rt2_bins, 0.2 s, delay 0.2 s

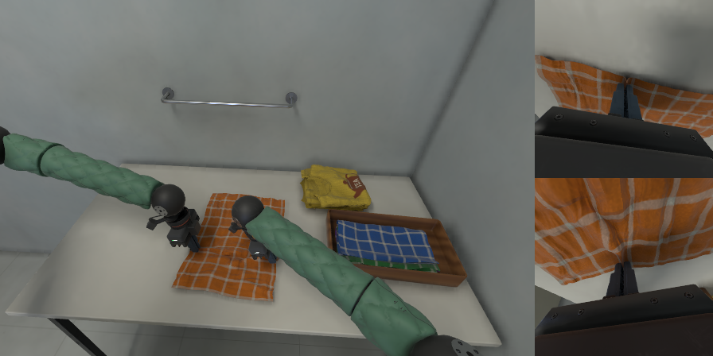R 702 -111 22, 12 -32 -94, 94 33 0, 3. L 617 123 21, 7 -19 -98, 94 33 0, 3. Base. Camera 264 -315 745, 68 36 -64, 48 -88 2

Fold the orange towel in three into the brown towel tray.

0 131 128 151 129 125 128 242 131 129 151 130 125 128 242 128 128 128
